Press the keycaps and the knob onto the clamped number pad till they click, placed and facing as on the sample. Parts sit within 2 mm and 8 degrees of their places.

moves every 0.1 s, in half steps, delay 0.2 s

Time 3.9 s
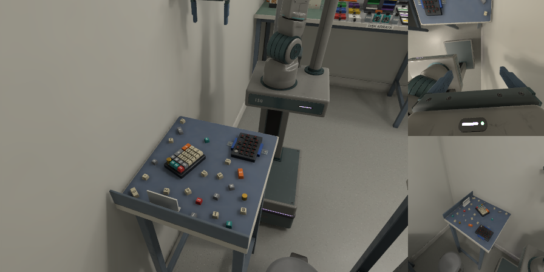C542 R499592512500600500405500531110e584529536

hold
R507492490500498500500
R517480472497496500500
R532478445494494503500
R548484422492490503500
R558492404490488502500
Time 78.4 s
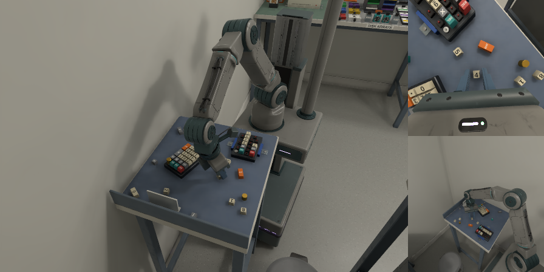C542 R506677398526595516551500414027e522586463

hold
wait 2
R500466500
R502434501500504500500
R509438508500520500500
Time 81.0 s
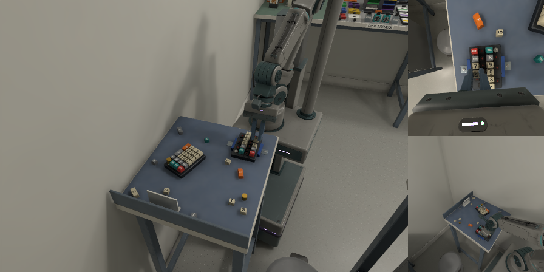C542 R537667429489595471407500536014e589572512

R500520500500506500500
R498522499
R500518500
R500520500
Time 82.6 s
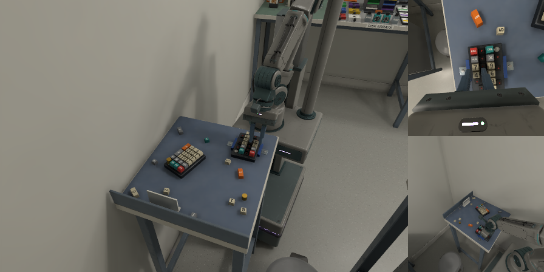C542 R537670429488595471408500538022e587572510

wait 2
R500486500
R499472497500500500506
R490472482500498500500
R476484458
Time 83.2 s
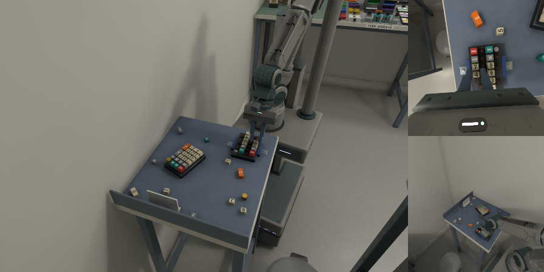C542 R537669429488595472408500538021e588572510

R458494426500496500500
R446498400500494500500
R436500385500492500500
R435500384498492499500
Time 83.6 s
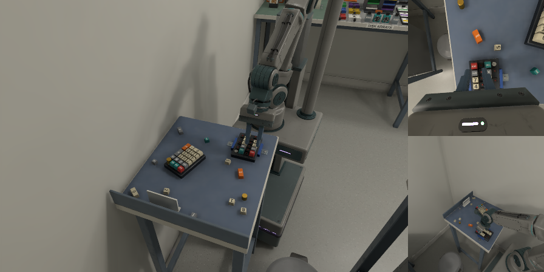C542 R531665418489595472407500536027e580570505

R435498384497494501500
R436498382499494502500
R437500380499494502500
R436506382500492500500
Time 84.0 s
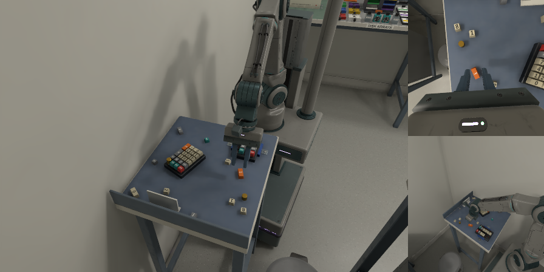C542 R518665393491595471405500531027e551570488

R436524385498492499500
R438542390497494501500
R452546413499496502500
R468540441499496502500
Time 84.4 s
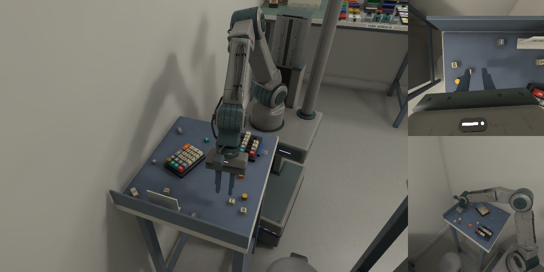C542 R505668369493595471403501526027e529580469

R484522472
R496508491
hold
R500500500
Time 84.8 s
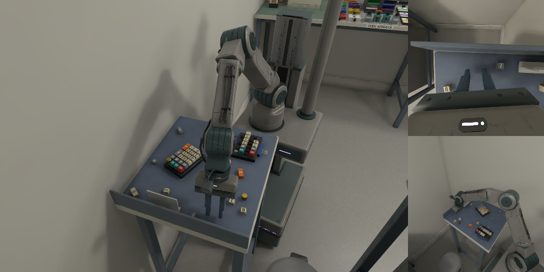C542 R499675358493595470403500524027e521590457

R500496500
R500478500
R504464505e502490513
R523480523500502500500
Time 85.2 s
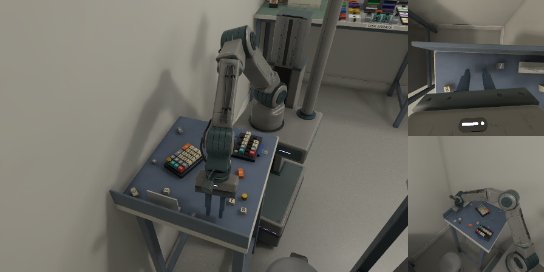C542 R499675358493595470403500524027e521590457

R547506542500506500500
R561522553500508500500
R558524551500508500500
R534518532
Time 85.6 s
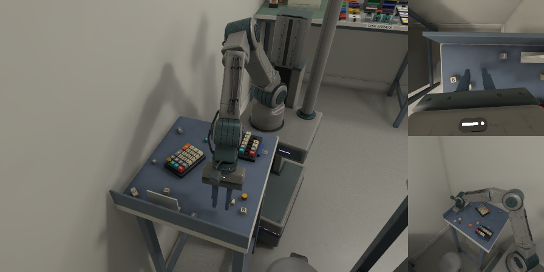C542 R506672364492595470404500526027e524586461

R513506513
hold
R500500500
hold
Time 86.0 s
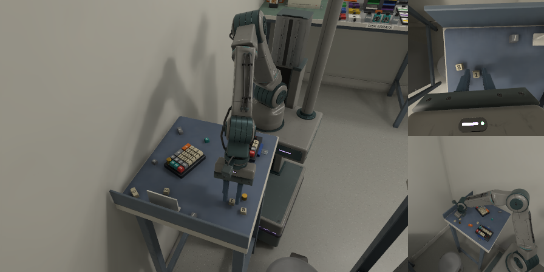C542 R512675369491595470404500529027e530581466

R500506500
R500510500
hold
hold
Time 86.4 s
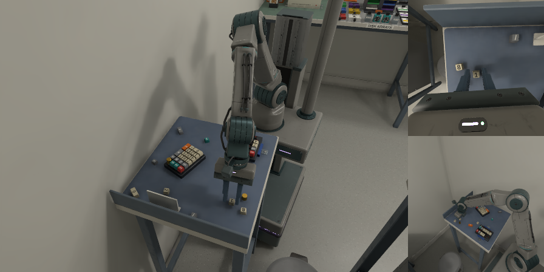C542 R512676369491595470404500529027e530581465

R500500500
R500500500500500500473
hold
hold
hold
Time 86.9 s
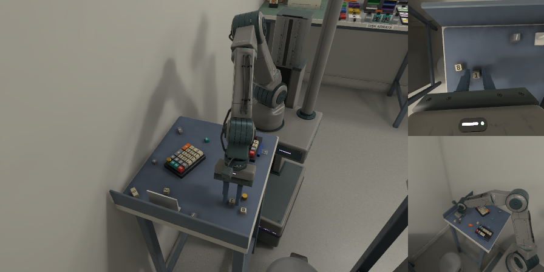C542 R512677369491595470404500529018e529582465

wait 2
R500466500
R502436504
R510438522
R519464546500502500500
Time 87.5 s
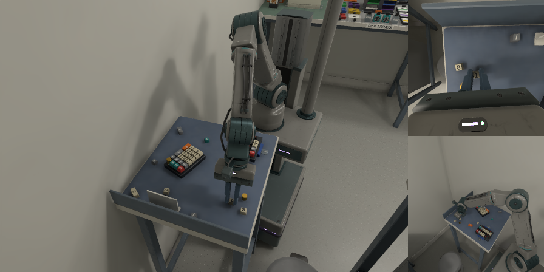C542 R512675369491595471404500529014e530581466

R534484579
R549494609500504500500
R555500626
R555502629503504499500
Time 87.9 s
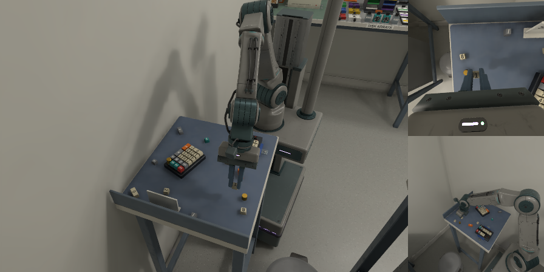C542 R516665378491595470405500530014e538575476

R555502629503504499500
R556502627503504499500
R556504627501504498500
R553506621501504498500e628526586
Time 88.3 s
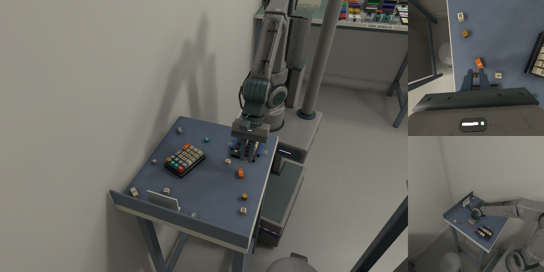C542 R527665405489595471406500533014e563568494

R543506596e590528575
R529506564e547520558
R512504531e514508532
R503502511
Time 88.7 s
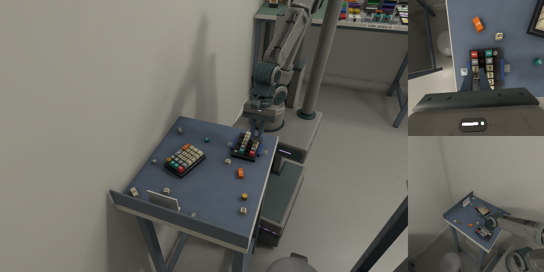C542 R537666429488595470407500536014e589572512

hold
R500500500500502500500
hold
hold
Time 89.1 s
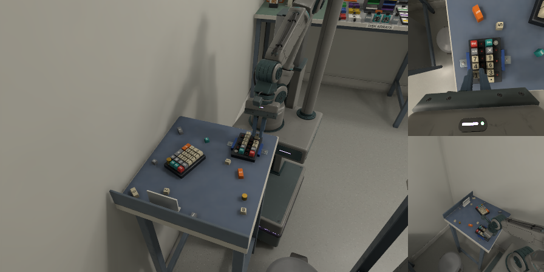C542 R539667434489595471407500536014e591574516

R498510499500502500500
R498518499500504500500
R500522500
R500518500
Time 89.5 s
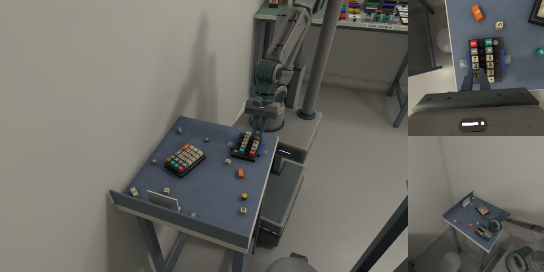C542 R539667433489595471407500537014e590573516

R500518500
R500520500
R500522500
R500518500
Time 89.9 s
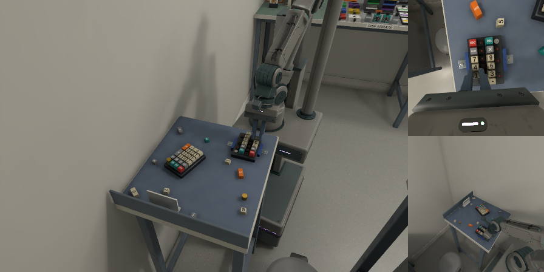C542 R539671433488595471408500538014e589573514

R500508500
R500496500
R500492500
hold
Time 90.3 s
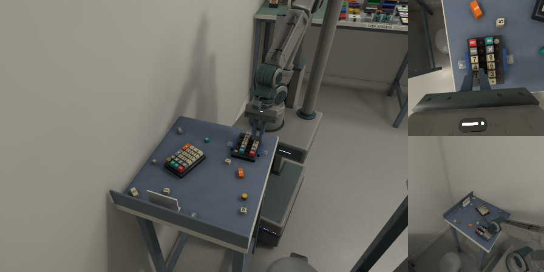C542 R539671433488595471407500538014e589573514

hold
R500492500500500500510
R500492500500500500507
hold
hold
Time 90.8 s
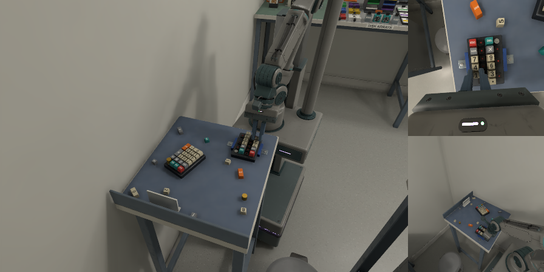C542 R539671433488595472407500538024e589573514

hold
hold
R501486503
R496472502500498500506
R482474503500490500500
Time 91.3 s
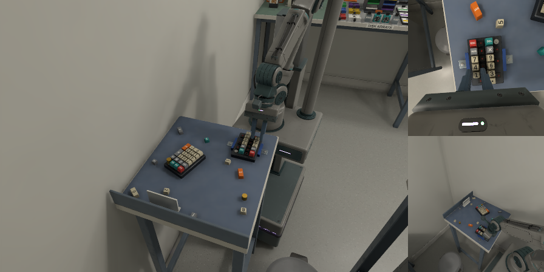C542 R539670433488595472407500538021e589573515

R460484504500480500500
R427494509500468500500
R403498514498458499500
R387500516498452499500
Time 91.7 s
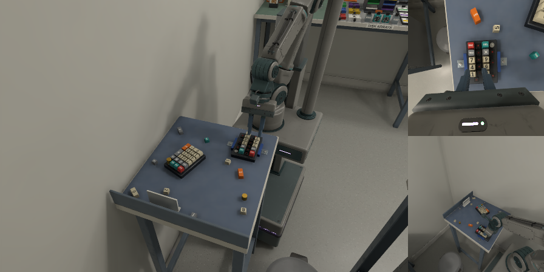C542 R535665434490595471405500531027e588573516

R385506517500452500500
R386524518502452501500
R390542516500454500500
R413546513499462502500
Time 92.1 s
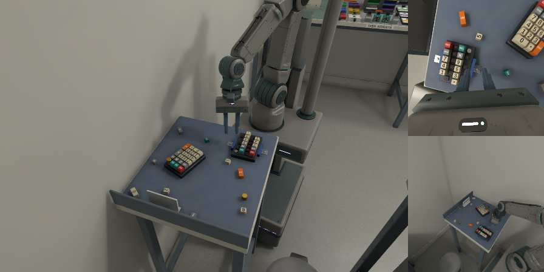C542 R513665437501595469400501499027e571569508

R444540508499472502500
R474522505499484502500
hold
hold
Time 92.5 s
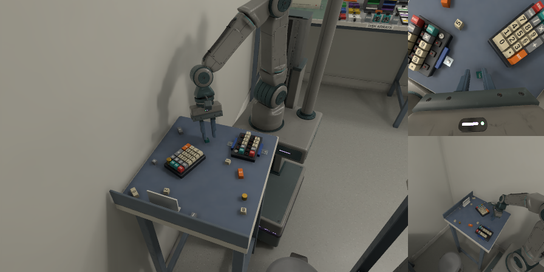C542 R495674440509595470404500472027e552569495

hold
hold
hold
R500506500
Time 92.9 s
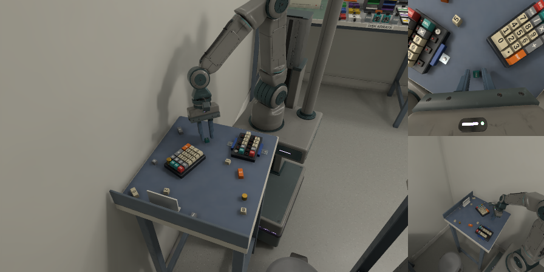C542 R493675440509595470405500470027e551569494

R500512500
hold
hold
hold
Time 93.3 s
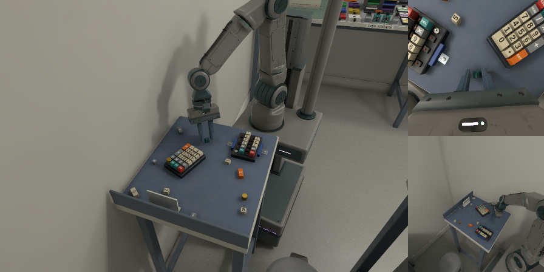C542 R493677440510595470405500470027e550569493

R498500499500500500473
hold
R500500500
hold
hold
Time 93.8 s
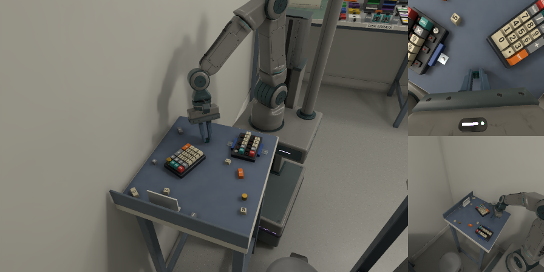C542 R493677440509595470405500470014e550569493

hold
R500466500
R503436499500498500500
R522438490500484500500
R546466474500466500500
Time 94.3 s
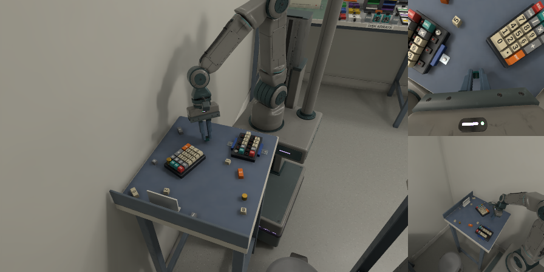C542 R493672440509595470405500470014e551569494

R579486450500442500500
R607496434500426500500
R621504428500420500500
R618508431501422498500
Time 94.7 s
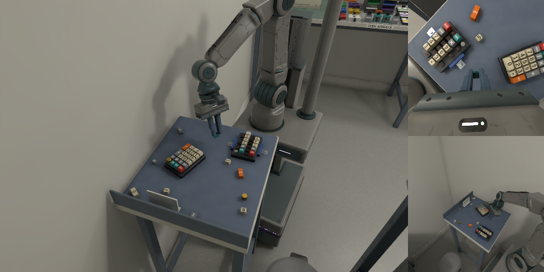C542 R506665433518595475418500442014e556568497

R593506446501436498500
R562506463498452499500
R532504482498474499500
hold
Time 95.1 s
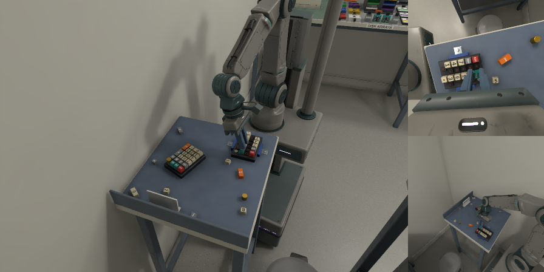C542 R528666420528595487457500410014e556569492

hold
hold
hold
R498512499
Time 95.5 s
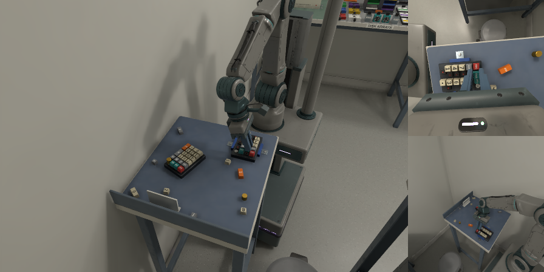C542 R530667419529595489464500407014e555569490

R499522497
R501526498
R500520500
R500520500
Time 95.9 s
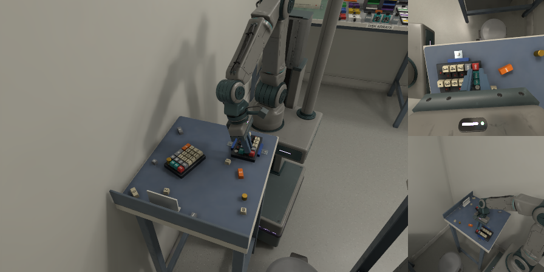C542 R530670418529595489464500407014e554569489

R500524500
R500526500
R500522500
R500510500
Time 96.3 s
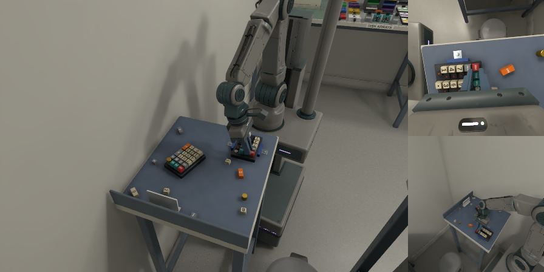C542 R530671418529595488464499407014e553569488

R500498500
R500496500
R500494500
hold
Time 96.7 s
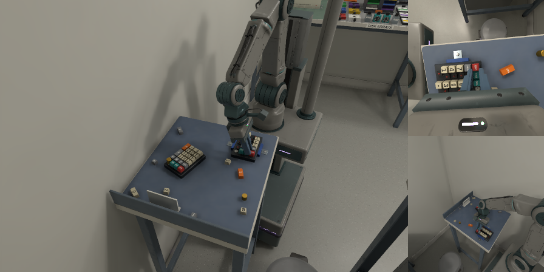C542 R530671418529595489464500407014e554569489

hold
R500494500500500500510
R500494500500500500507
hold
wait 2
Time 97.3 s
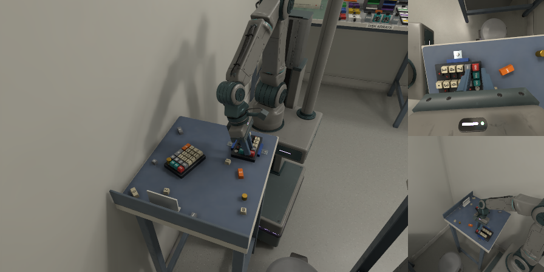C542 R530670418529595489464500407021e554569489

hold
R500486500
R499472497500500500506
R497474482500498500500
R493486461500496500500
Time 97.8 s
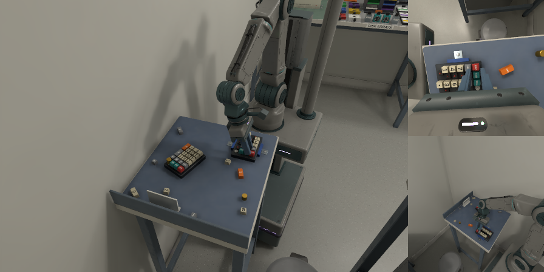C542 R530670418529595489464500407021e554569489

R488494430500494500500
R485498405500494500500
R484500390500492500500
R484502387500492500500
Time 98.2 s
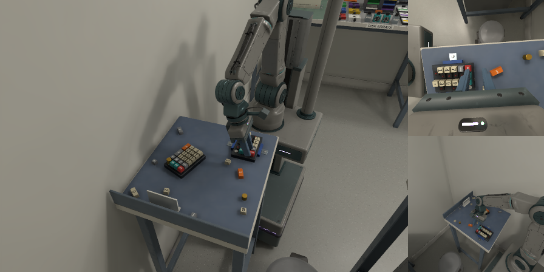C542 R529665410529595490466500406027e552570485

R483500389498492499500
R483506389498492499500
R484522390498492499500
R484540395499494502500
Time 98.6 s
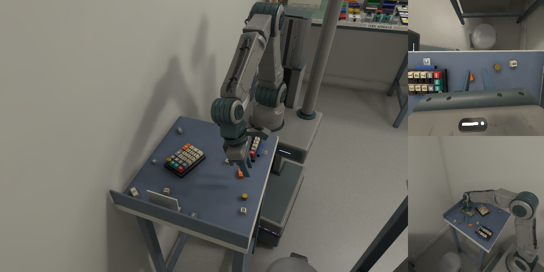C542 R526666387530595492472500404027e542577467

R487544417499494502500
R491538445
R495522474498498499500
hold
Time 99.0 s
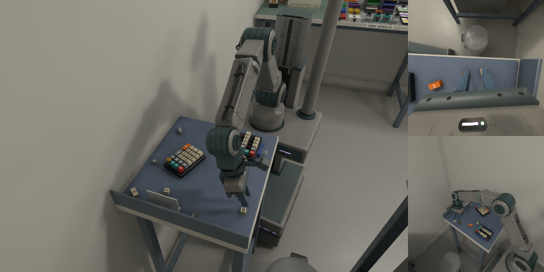C542 R523672366530595494477501403027e534589449

hold
hold
hold
hold
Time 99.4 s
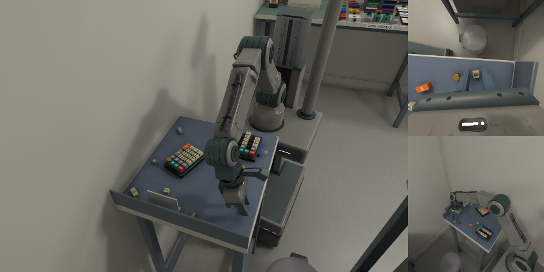C542 R522675362530595493478500402027e533592445

R500506500500498500500
R500510500500496500500
R500508500
hold
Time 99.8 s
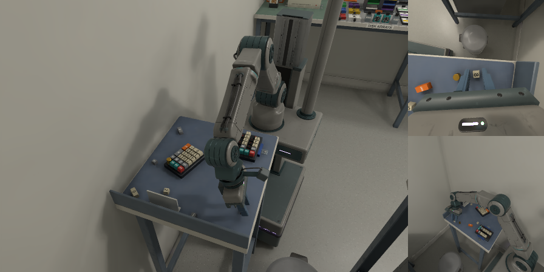C542 R522676362531595494479500402027e533592445

R500500500500500500473
hold
hold
hold
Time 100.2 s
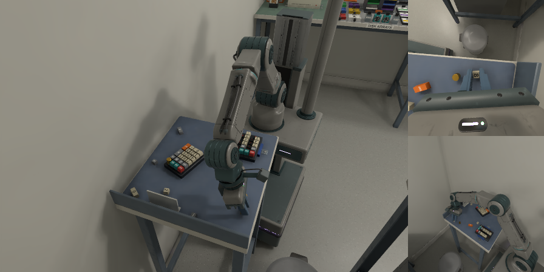C542 R522677362531595494480500402014e532593445

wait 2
R499460502
R500426504
R504428524499502502500
R510460546500504500500
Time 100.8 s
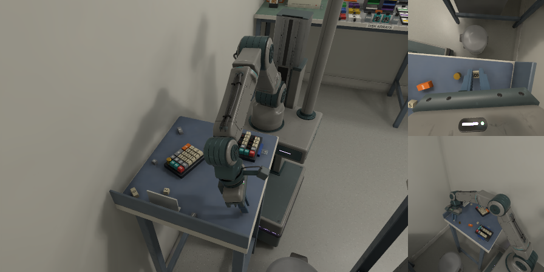C542 R522671362531595494480500402014e533592445

R515482579500506500500
R520494610500508500500
R523498628500508500500
R524500631503508499500
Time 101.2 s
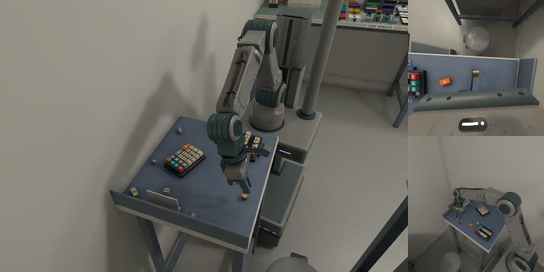C542 R524664375530595492477499403014e537584455

R523502628503508499500
R525502629502508501500
R523508628500508500500
R522514623501508498500
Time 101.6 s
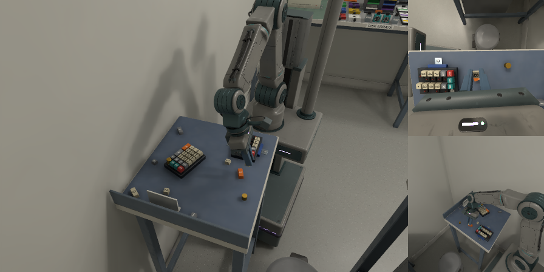C542 R529664402529595490470499405014e546573477

R517516596503508499500
R512514566502506501500
R505508531
R501502510
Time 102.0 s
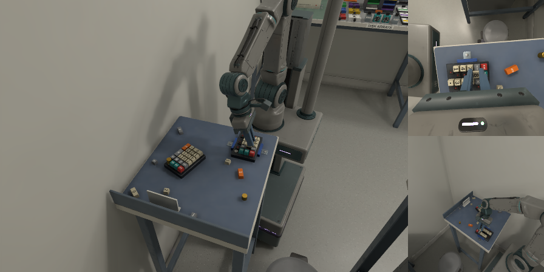C542 R533666425529595489464499407014e559568495

hold
hold
R500510500
R500520500
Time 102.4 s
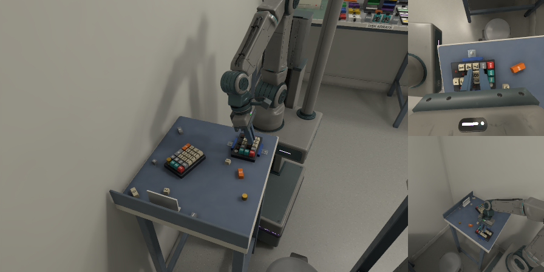C542 R534667427528595489464500407014e561568497

R498522499
R498520499
R500520500
R500522500
